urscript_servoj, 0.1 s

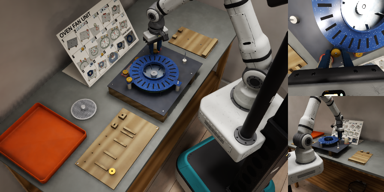R joints -25 27 111 0 42 -155, 506 209 129, 0 0 -100, -1 100 0, 31. Torso joints 493. Base. Camera -401 826 1170, 52 -32 -79, -52 -85 0
servoj([-0.4387, 0.4743, 1.9307, -0.0032, 0.7379, -2.7138])
rq_move(182)
set_torso([0.493])
set_base([0.000, 0.000, 0.0000])

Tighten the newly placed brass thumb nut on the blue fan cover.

servoj([-0.4402, 0.4734, 1.9314, -0.0027, 0.7383, -2.7172])
set_base([0.000, 0.000, 0.0006])
